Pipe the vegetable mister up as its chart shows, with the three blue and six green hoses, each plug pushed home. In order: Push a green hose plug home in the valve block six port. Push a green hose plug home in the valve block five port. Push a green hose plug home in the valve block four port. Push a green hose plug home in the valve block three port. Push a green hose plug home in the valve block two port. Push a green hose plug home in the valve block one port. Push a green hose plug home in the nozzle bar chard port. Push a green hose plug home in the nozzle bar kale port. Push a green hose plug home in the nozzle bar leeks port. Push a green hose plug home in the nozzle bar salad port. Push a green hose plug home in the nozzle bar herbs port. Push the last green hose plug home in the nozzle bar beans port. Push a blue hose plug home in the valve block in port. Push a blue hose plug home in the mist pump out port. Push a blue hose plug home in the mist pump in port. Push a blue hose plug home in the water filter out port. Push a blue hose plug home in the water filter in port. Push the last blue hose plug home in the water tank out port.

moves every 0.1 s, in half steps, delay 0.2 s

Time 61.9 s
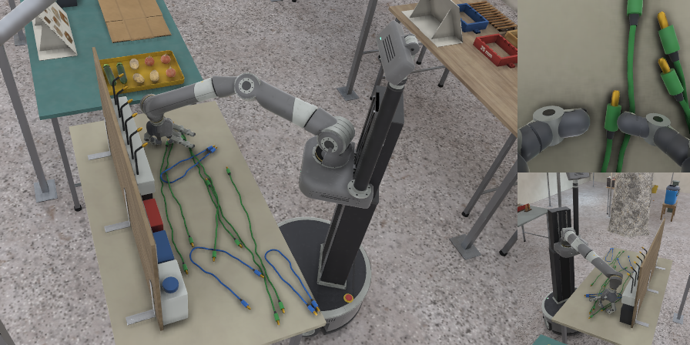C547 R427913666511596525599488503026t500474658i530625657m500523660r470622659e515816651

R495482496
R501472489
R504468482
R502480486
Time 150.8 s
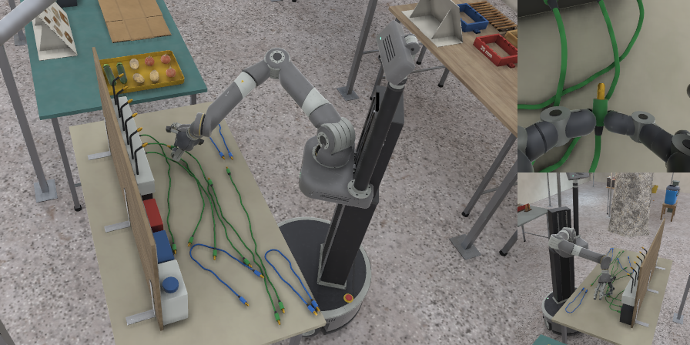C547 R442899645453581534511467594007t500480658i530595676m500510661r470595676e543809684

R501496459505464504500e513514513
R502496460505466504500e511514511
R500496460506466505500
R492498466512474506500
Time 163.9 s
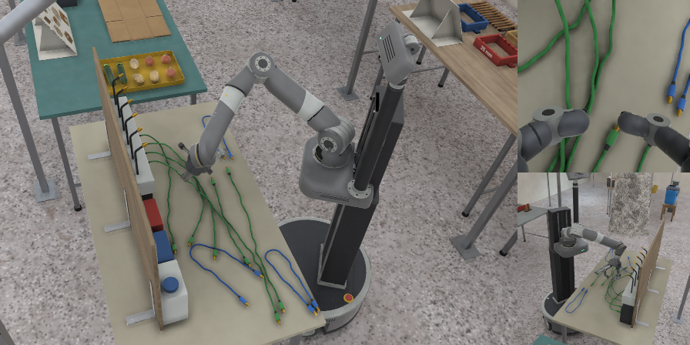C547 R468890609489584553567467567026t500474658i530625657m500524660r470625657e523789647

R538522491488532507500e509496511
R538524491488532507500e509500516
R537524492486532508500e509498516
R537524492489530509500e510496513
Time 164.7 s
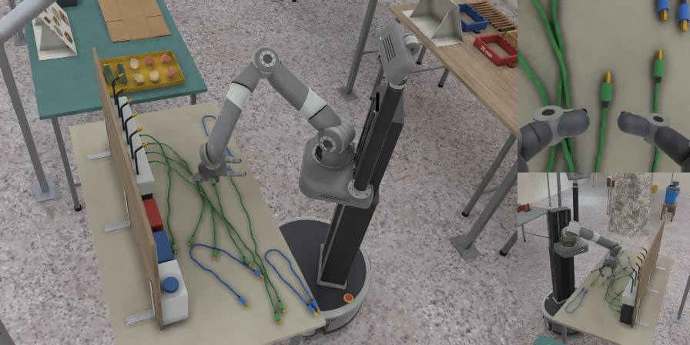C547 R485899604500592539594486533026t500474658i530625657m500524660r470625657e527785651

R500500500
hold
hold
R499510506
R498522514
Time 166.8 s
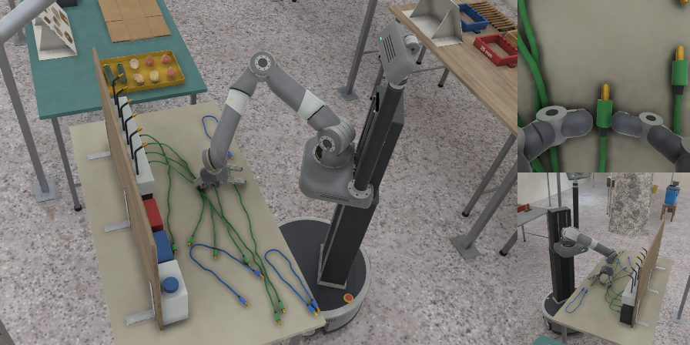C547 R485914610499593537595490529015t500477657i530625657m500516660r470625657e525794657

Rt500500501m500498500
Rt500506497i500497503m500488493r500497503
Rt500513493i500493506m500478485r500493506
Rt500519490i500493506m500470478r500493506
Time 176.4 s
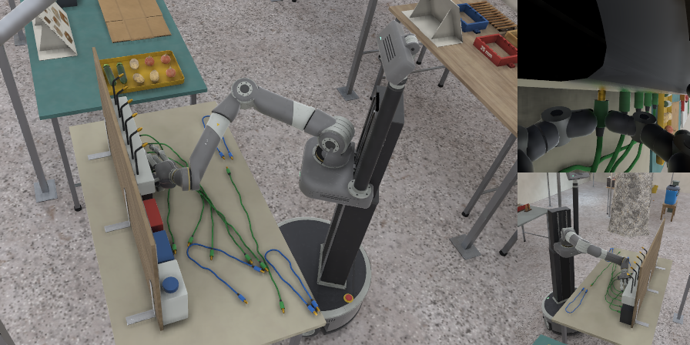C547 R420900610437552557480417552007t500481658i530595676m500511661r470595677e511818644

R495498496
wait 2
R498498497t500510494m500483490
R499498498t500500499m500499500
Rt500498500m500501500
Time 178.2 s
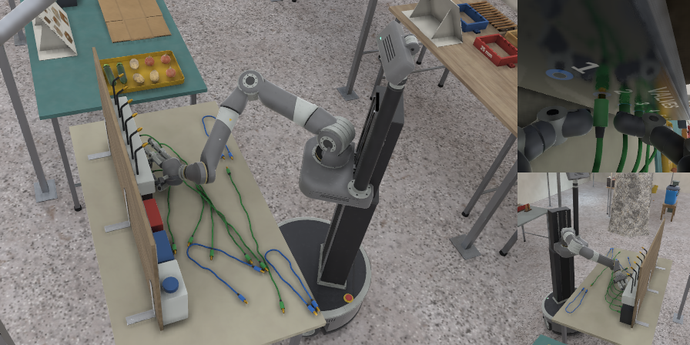C547 R419901610418543536480417552019t500478658i530622660m500520660r470622660e517818657

Rm500495500
Rm500495500
Rm500495500
Rm500495500
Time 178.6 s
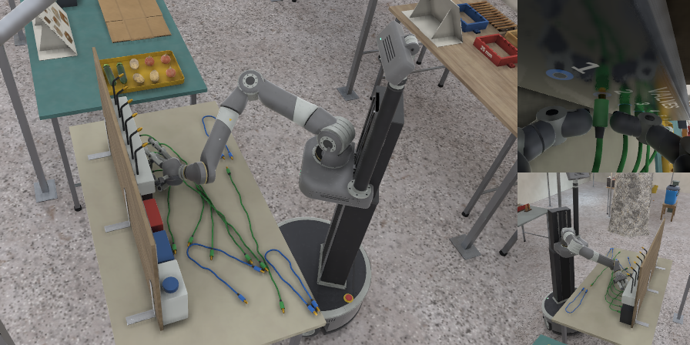C547 R419901610417543536480417552015t500477658i530621660m500515660r470624657e518818658

Rt500504498i500503497m500495497r500499501
Rt500512495i500500499m500485490r500494505
Rt500518490i500497503m500475482r500493506
Rt500519489i500494505m500473480r500492506
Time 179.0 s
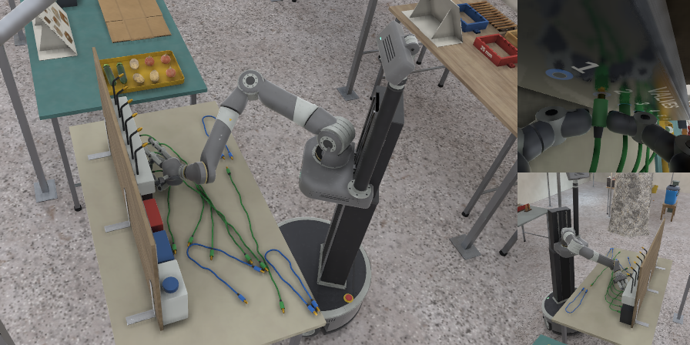C547 R419901610417543536480417552012t500477658i530621660m500512661r470624657e518818658

Rt500519490i500494505m500471480r500492506
Rt500519490i500493505r500492506
Ri500494504r500492505
R500500500i500496503m500471479r500492505
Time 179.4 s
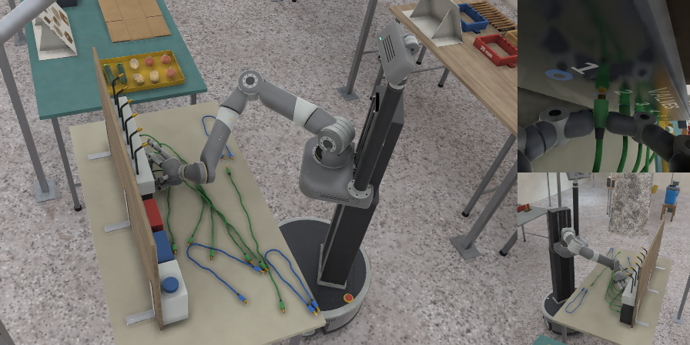C547 R419901610417543536480417552008t500480657i530615666m500511659r470615664e518818658

R499500498i500495503r500492505
R496498498r500492505
R492498496i500498501r500492505
R488498494i500497501r500494503
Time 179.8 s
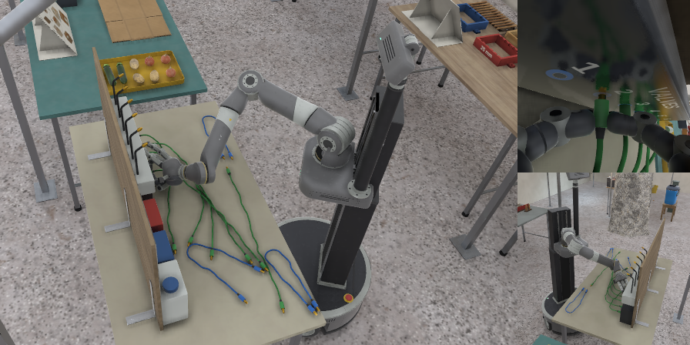C547 R419901610417543536480417552008t500481657i530608670m500512660r470606671e517818657

R487498493
R484498492i500496502r500498501
R481498492i500494503r500497501
R478498491
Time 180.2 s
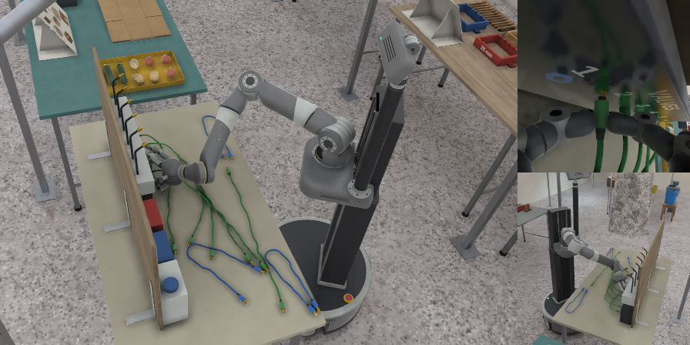C547 R418901610418543537480417552007t500481656i530603673m500512659r470597675e517818657

R480498490
R483496491i500497501m500471480
hold
hold
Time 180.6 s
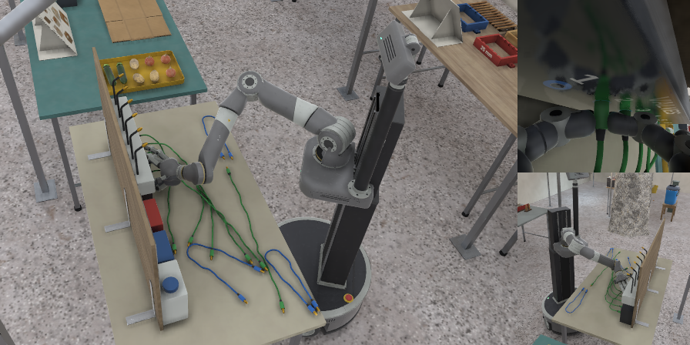C547 R417901610418543537480417552007t500481656i530598675m500512659r470594676e517818656

R495496494e501506504
R504496499e503504508
R504498499
hold
hold
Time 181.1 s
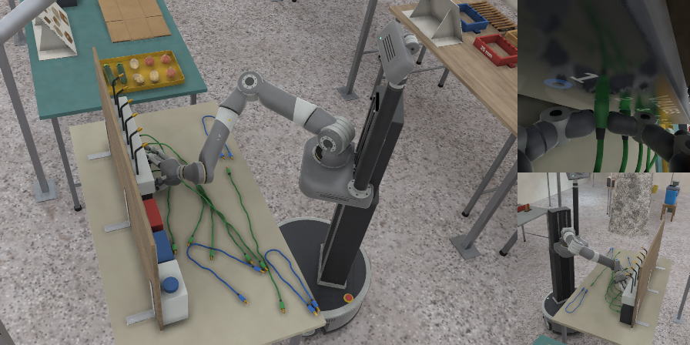C547 R417901610417543536480417552007t500481657i530595676m500512660r470594676e517819657

Rt500509495m500484491
Rt500500499m500499500
Rt500499500m500501500
Rt500498500m500502500
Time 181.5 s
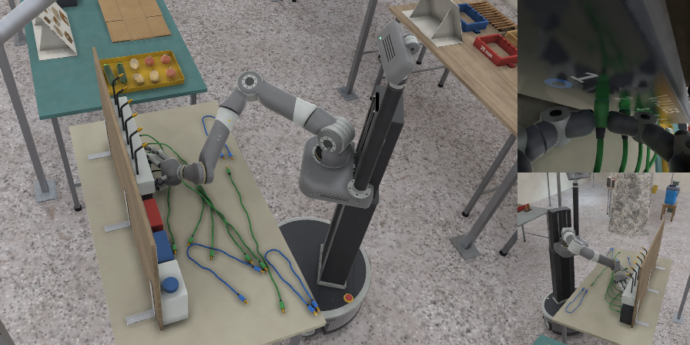C547 R417901610417543536480417552008t500480657i530595676m500512660r470594676e517819657

Rt500497499m500502499
Rt500492500i500508496m500509499r500509496
Ri500518490m500511499r500519490
Rt500497501i500520488m500508500r500519489
Rt500501501i500518488m500503500r500515490
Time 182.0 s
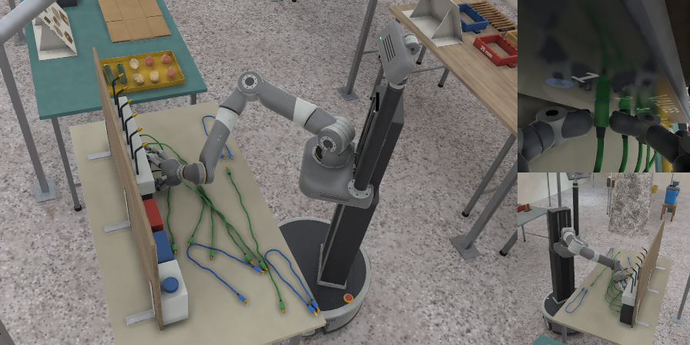C547 R418901610417543536480417552017t500476657i530597675m500517660r470596676e517819657

Ri500512491r500511491
Ri500508493r500510492
R499500498r500507494
Ri500504497
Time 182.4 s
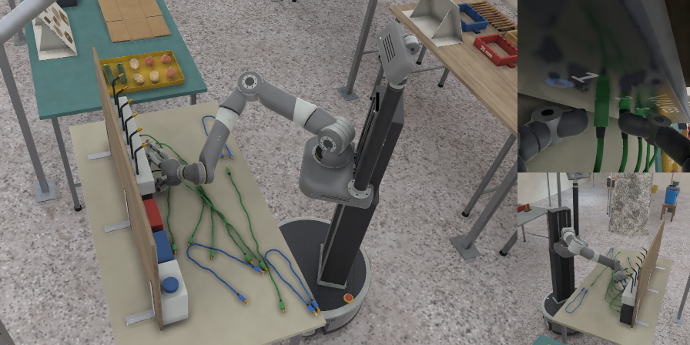C547 R418901610417543536480417552027t500474658i530620661m500524660r470617663e517819657

Ri500503498
R504498502i500503497r500503497
R510496503i500504496
R523490500498500501500i500507493
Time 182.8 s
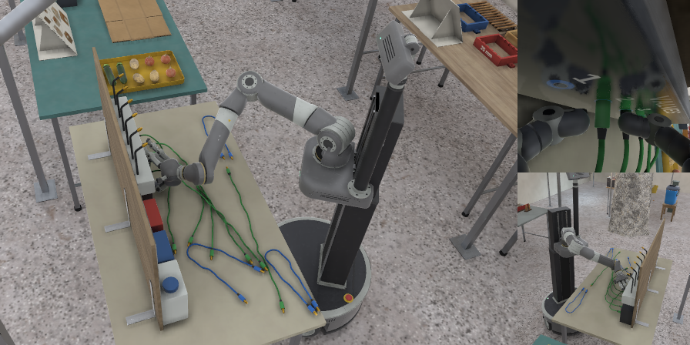C547 R417901609418543536480417553027t500474658i530622659m500524660r470622660e517819657

R538482494494500499500i500506494
R549470488492502496500i500507493
R555466483488504494500i500504496e518470517
R553470484485512494500e513476510
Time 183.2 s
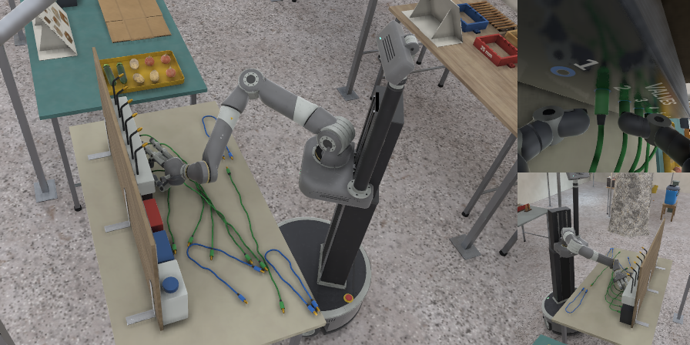C547 R422899609418544535479419554027t500474658i530623659m500524660r470622659e519816659

R549476495487522493500e502478493
R546484500488528491500e496482485
R542488506488532491500i500503497e493482480
R542490508487534493500e493478478
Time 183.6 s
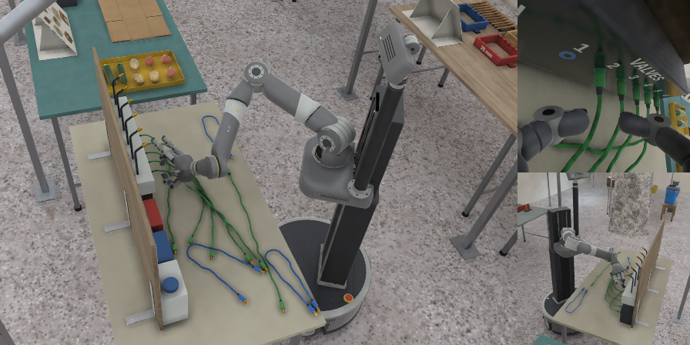C547 R434892607423552537481426564027t500474658i530623659m500524660r470622659e522810661

R542490508488536494500e493470470
R543492507490536493500e494470472
R543494507488534494500
R543496510486534495500
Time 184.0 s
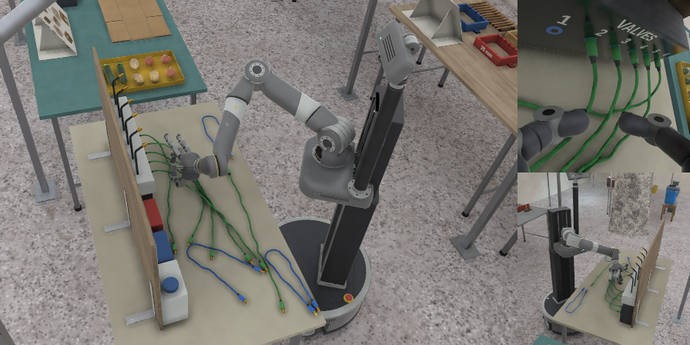C547 R444890609436559549495433574027t500474658i530623659m500524660r470622659e521805657

R543498510486534495500
R542498508486534495500e502474483
R542500508486536495500e505474486
R543500510486536495500e507476490
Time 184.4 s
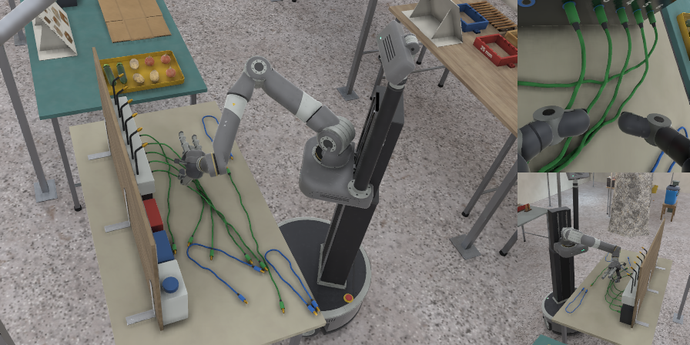C547 R454889611451566556512441580027t500474658i530623659m500524660r470622659e521798653

R543500510486534498500
R543500510486534498500
R543500510486534498500
R542500508486532501500e516480508
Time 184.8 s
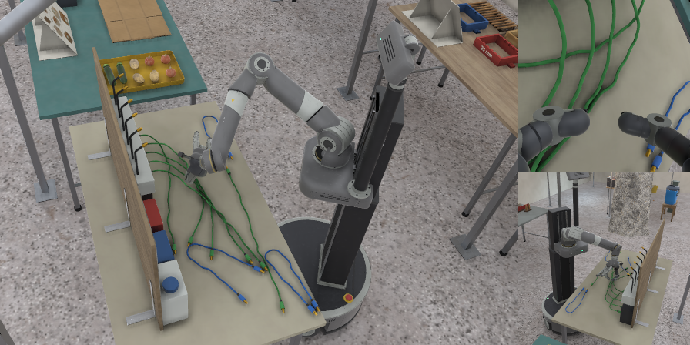C547 R464889613467573559532450580027t500474658i530623659m500524660r470622659e523793652

R543500510486532501500e518484517
R543500510486532501500
R543500510485532504500
R544502509485532504500
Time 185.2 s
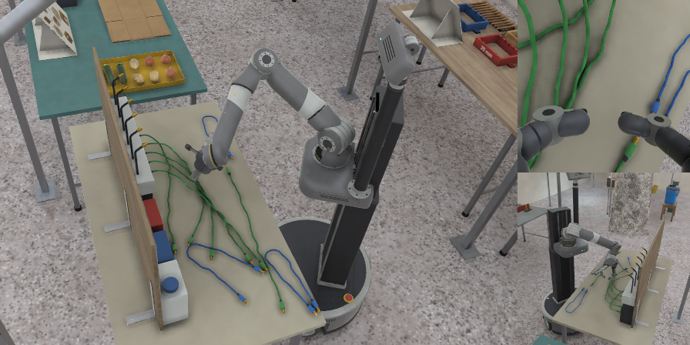C547 R473889615480580557552459575027t500474658i530623659m500524660r470622659e527788653

R543506510485532504500e522486519
R543512510486532505500e521492521
R544518509486532505500e523494523
R546520510486532505500e523496523
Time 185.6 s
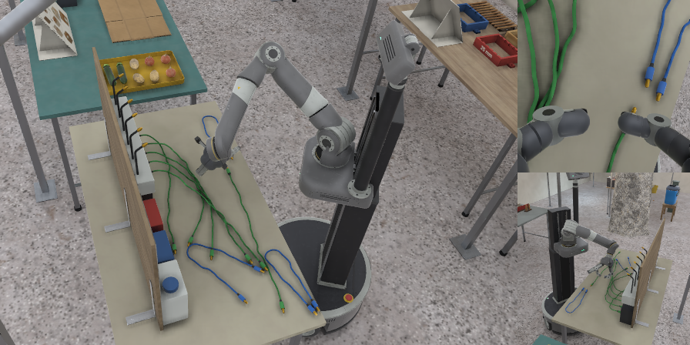C547 R483890617490585551570469564027t500474658i530623659m500524660r470622659e532783656

R544522512488532507500e522498526
R543524510489530509500e522498526
R542524508489530509500e524498525
R536520508490526507500e521498521
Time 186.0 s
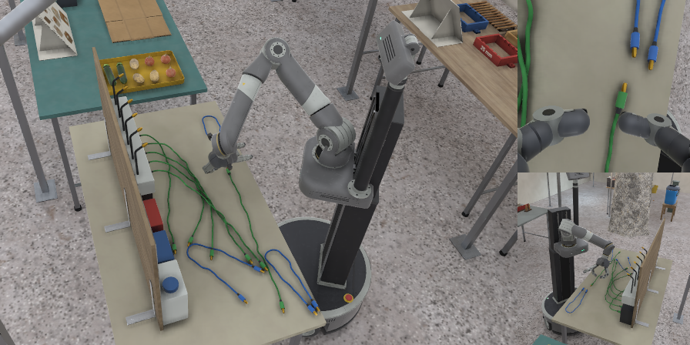C547 R493895619497590544586479547027t500474658i530623659m500524660r470622659e537782662

R526514505494516505500
R514508502497508502500
R506504501498504501500
hold
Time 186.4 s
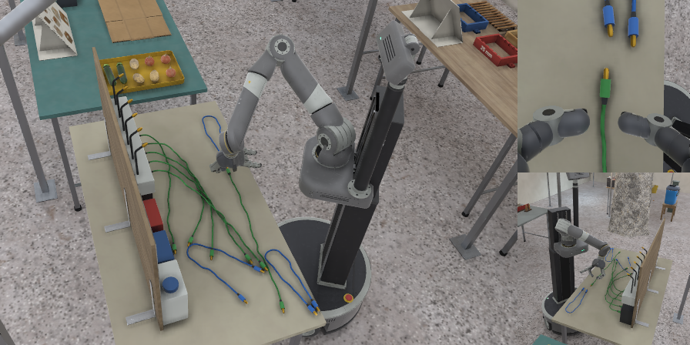C547 R501899620499592538594487532027t500474658i530623659m500524660r470622659e542781666

hold
hold
R499510506
R498522514
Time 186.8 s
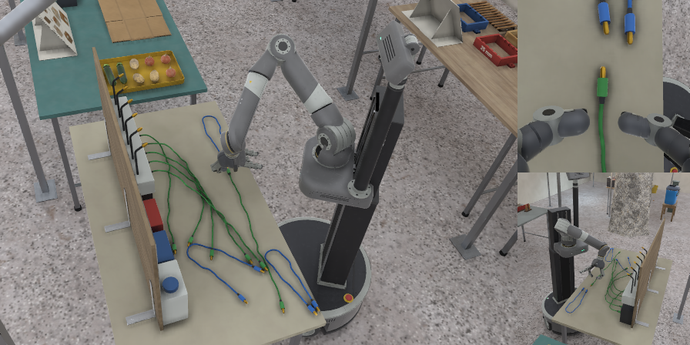C547 R502900621500593538595488530027t500474658i530623659m500524660r470622659e542781667

R497536522e495530519
R498544527e494536525
R500542523500498500500e493532520
R501534514e493526513
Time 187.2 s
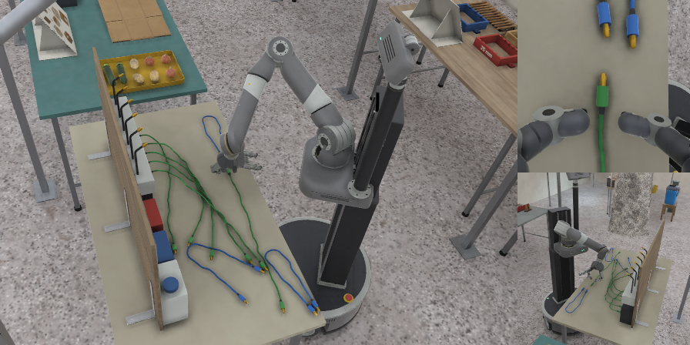C547 R501906624500593538595488530027t500474658i530623659m500524660r470622659e541785669

R503528508e493522508
R502522503
R501516502
R500510500
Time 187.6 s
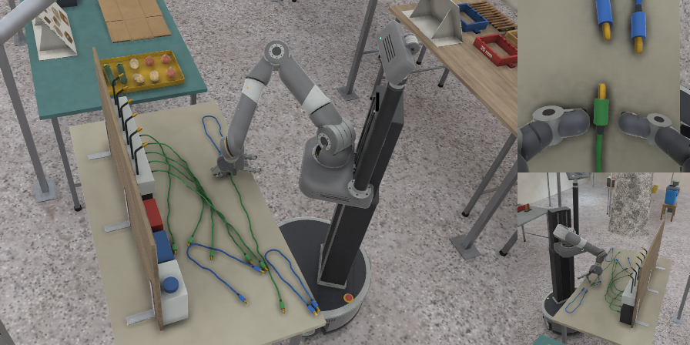C547 R502913627500593538594488531027t500474658i530623659m500524660r470622659e540791672

hold
Rt500503502i500502498m500495500r500502498
hold
hold
Rt500502501m500495500
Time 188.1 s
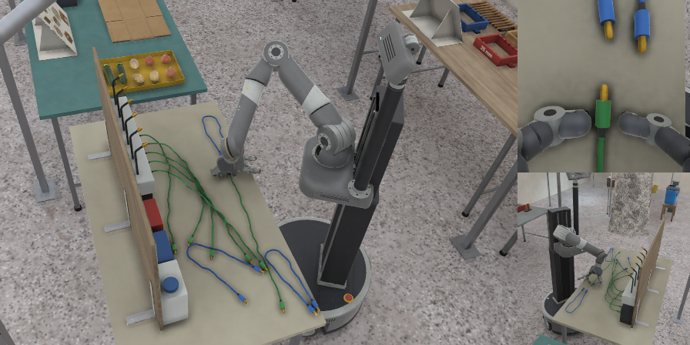C547 R501914627499593537594489531024t500476656i530622659m500523660r470622659e539792672

Rm500495500
Rt500502501m500495500
Rm500495500
Rt500503502m500495500
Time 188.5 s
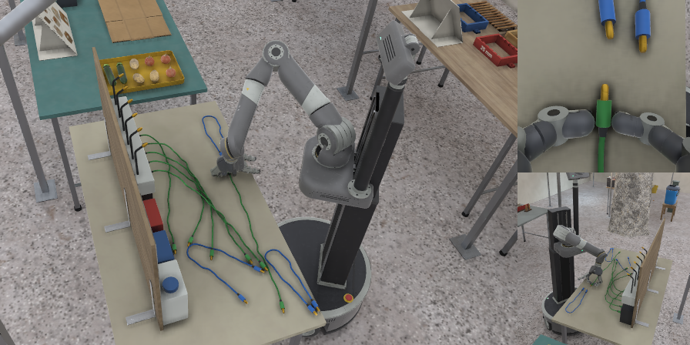C547 R501914627499593537594489531015t500479656i530621660m500517660r470621660e539792672

Rm500501500
Rt500504498i500502499m500490494r500502498
Rt500511494i500498501m500479486r500498501
Rt500516490i500494505m500471479r500494504
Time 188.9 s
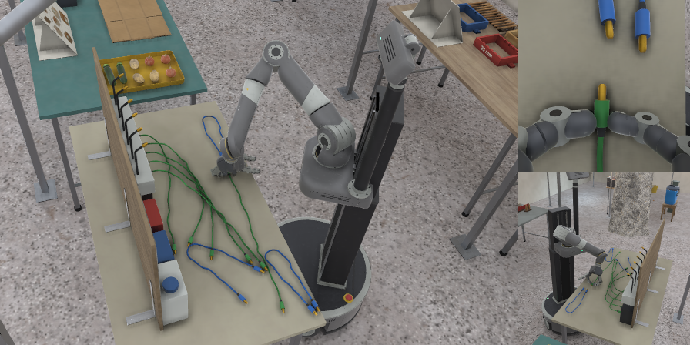C547 R501914627499593537594489531009t500481657i530621660m500514660r470621660e539792672

R503506500t500516491i500492506m500472481r500493505
Rt500517490i500492506m500471480r500495503
Rt500517491i500492506r500498501
Ri500492505r500501499
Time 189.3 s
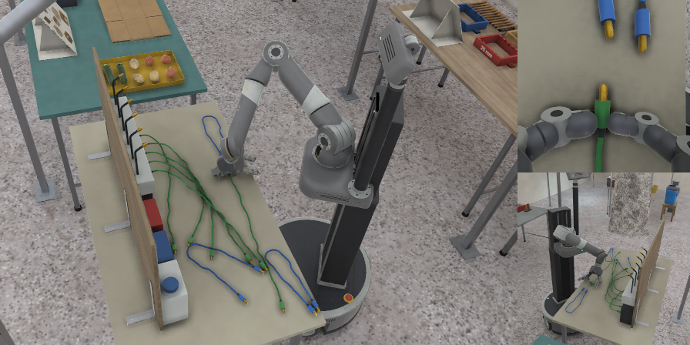C547 R501914627499593537594489531008t500482656i530617664m500513659r470611668e539792672

Ri500492505r500501499
hold
Ri500494503
hold
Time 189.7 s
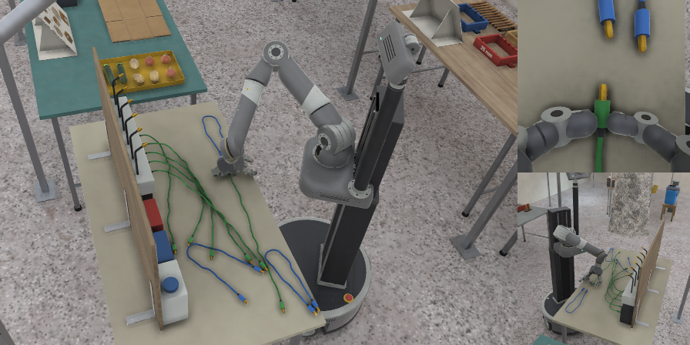C547 R501914627499593537594489531007t500482656i530606671m500513660r470606671e539792672

Ri500495503
Ri500495503
R503502500
R503490500i500498500
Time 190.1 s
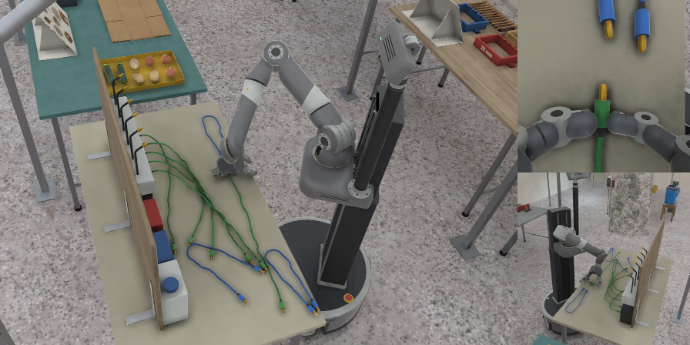C547 R501914627499593537594488531007t500482656i530601674m500512660r470606671e539792672

R500474500503500500500
R497458500507498502500i500499500m500473481r500503498e507468482
R492456496511490501500t500513492i500494502m500478485r500503498e501468479
R483460491510482500500t500510494i500492503m500482489r500502499e496474475
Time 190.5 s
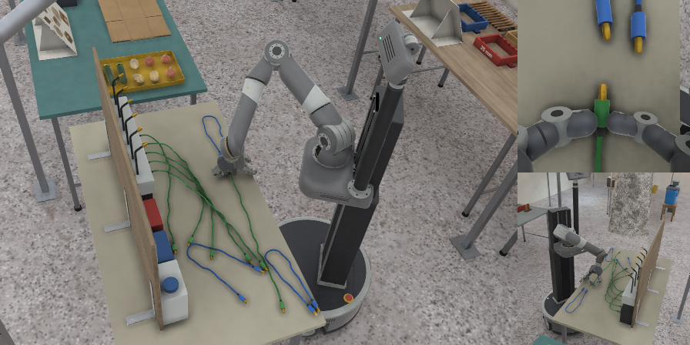C547 R501910627499592539594488531007t500482657i530597675m500512660r470603673e540787670

R483472491507484500500t500508495i500495502m500485491r500503498e495484481
R492486496504492499500t500509495i500500501m500483490r500504497
Ri500502500m500484490
Rt500508496i500502499m500486492r500505497
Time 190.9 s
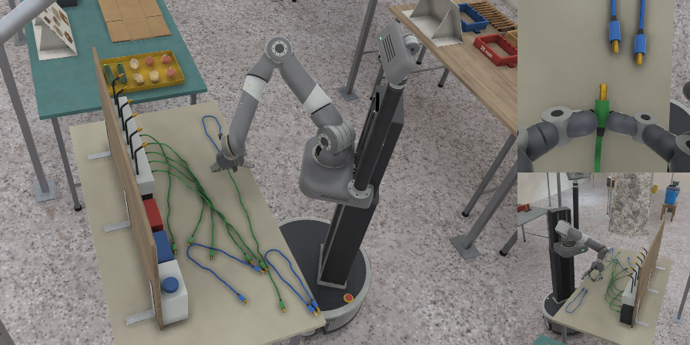C547 R499903626494590544591486539007t500482657i530590678m500512660r470603674e540784667

hold
R491498494502492499500i500502499
R476492488503476498500
R467488483505468496500e488510497
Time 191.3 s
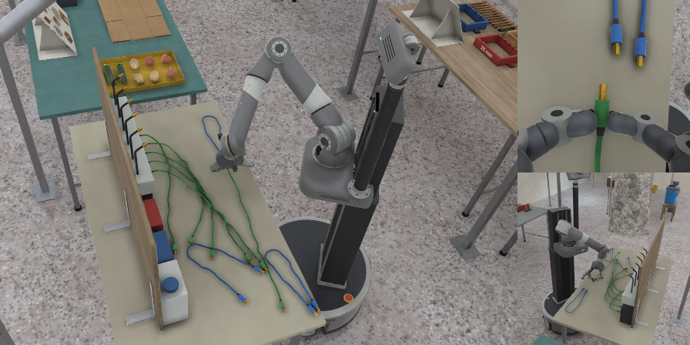C547 R498903626494589544590486540007t500482657i530592677m500512660r470604673e540783666

R464486482506464498500t500510494m500483490r500501499e488514497
R464490482506464498500t500512493m500481488e488514497
R463492481506464498500t500514491m500478485e486518498
R463496481506464498500t500515490m500475483e486520498
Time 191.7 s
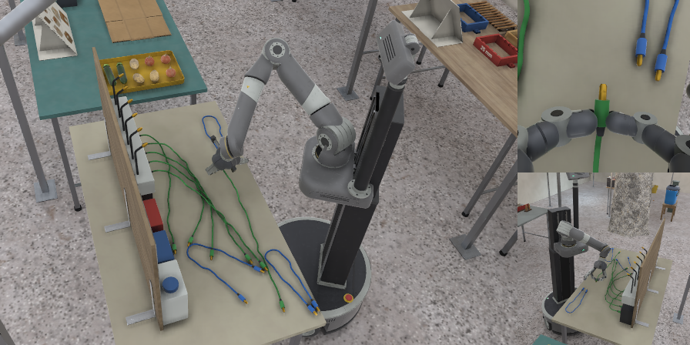C547 R492900623486588545579482558007t500482657i530594677m500512660r470607671e537785665

R464498482507464500500t500517489m500473480e488524504
R465500481507464500500t500518488m500472479
R465500481507464500500t500520488m500470479
R463500481507464500500
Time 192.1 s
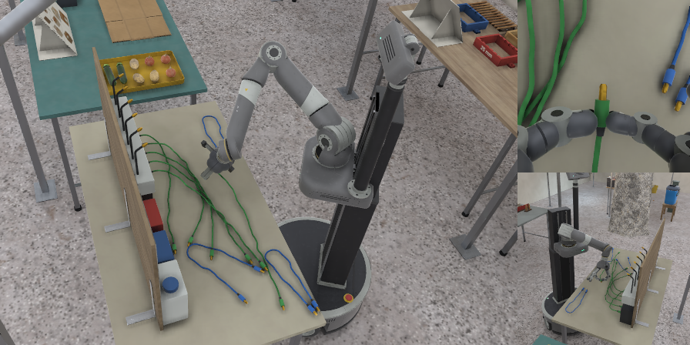C547 R483899618476586545560477577007t500482657i530594677m500512660r470603673e534790665

R464500480506464501500e494530515
R465500481506464501500e497534520
R465500484507464502500e499532518
R464498482507462502500e499530516
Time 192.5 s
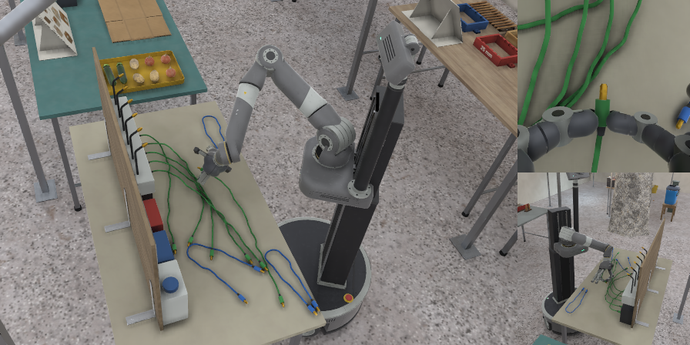C547 R475899614464584541536472589007t500482658i530594677m500512661r470603674e532795666

R463498481505462504500e503530520
R464500482505464504500e503532520
R465498484505464504500e506534521
R467496483505464504500e508534524
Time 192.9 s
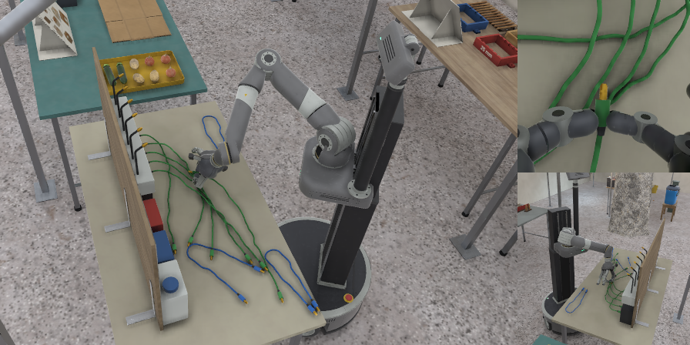C547 R466899609453582534510467594007t500483658i530594677m500512661r470603674e532801670

R467494483505464506500e511534524
R465496484505466506500e511534524
R465498484505468504500
R463498485511474504500
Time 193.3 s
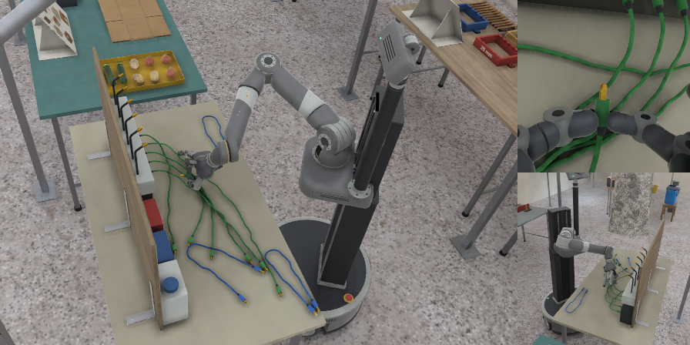C547 R458898605443579524485462591007t500483658i530594677m500512661r470603674e533808674

R462500486519484505500
R461504489526492505500e457498450
R463508491532500506500e446496433
R462510494535504506500t500517489m500472480e442494418
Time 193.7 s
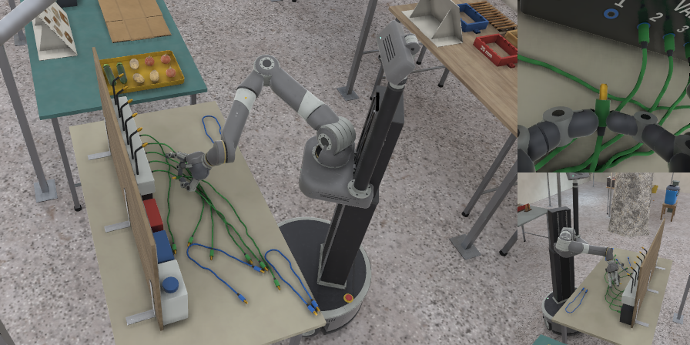C547 R450898602437575520470453583007t500483658i530594677m500513661r470603674e531811673

R461506492536506508500t500519487m500469477e444494410
R461506492536506508500e449504413
R462506494533508507500
R468506494528506507500t500518488m500471479
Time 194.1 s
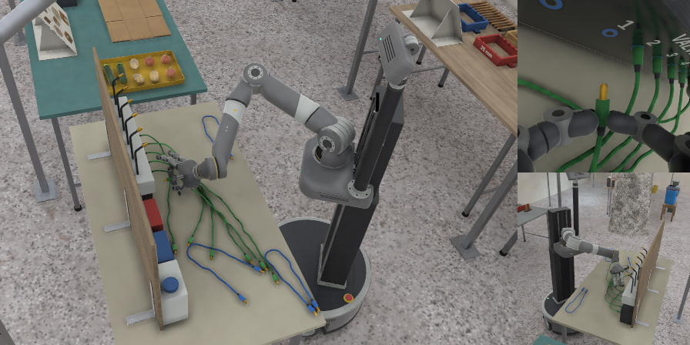C547 R441899601434565538473432569007t500483658i530594677m500512661r470603674e519810656

R478502494521504504500m500470479
R489500499512504503500m500471479
Rt500516490i500499500m500473482r500504497
Rt500513492i500496502m500478486r500502498
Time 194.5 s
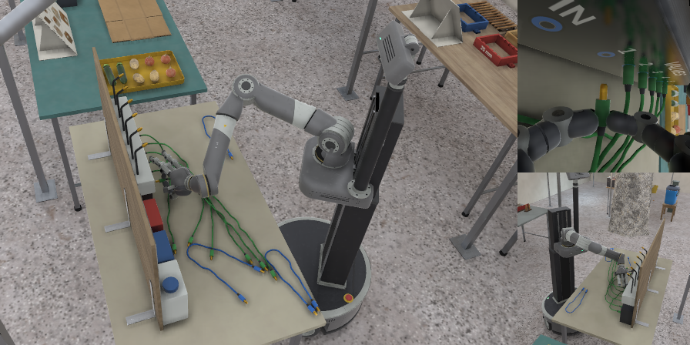C547 R434900600434552554479418554007t500483658i530594677m500512661r470603674e511812641

Rt500510494i500496502m500483490
R500500500t500509494i500499501m500484491r500505497
Ri500501499r500507496
hold
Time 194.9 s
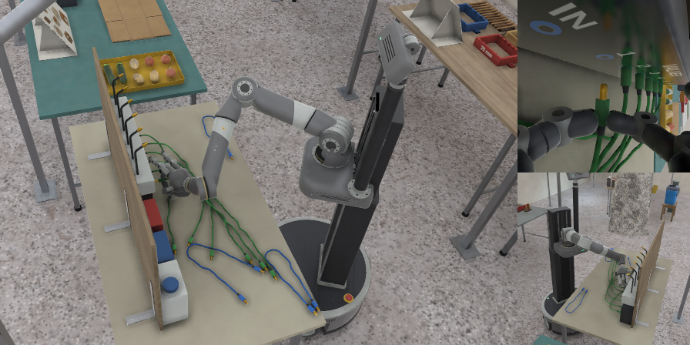C547 R434900600434551555480417552007t500482658i530591678m500512661r470600675e510813639

Ri500502499r500505497
hold
hold
hold
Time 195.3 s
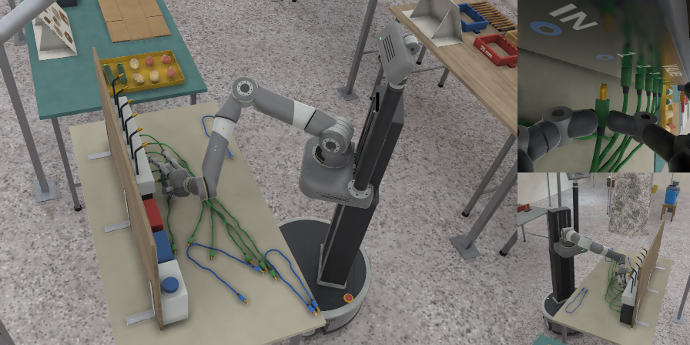C547 R434900600434551555480417552007t500482658i530592677m500512661r470606672e510813639

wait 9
R482500496500502497500
R466502491502502493500e490518480
R470502490e492518486
R484500495t500510494i500501499m500483490r500501499
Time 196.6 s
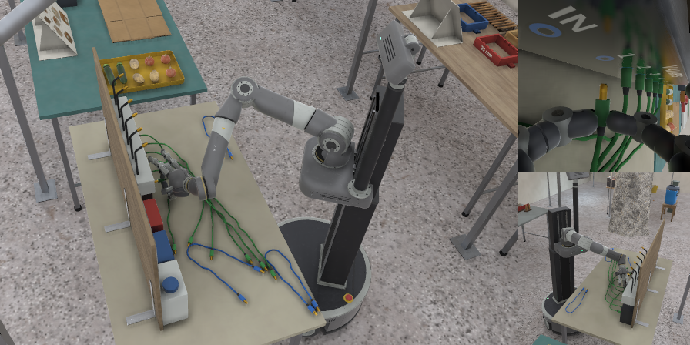C547 R432900599435551556480417552007t500482658i530593677m500512661r470607671e510813638

R490496497
R492500496500500500500m500484491
R492500496
R495500496
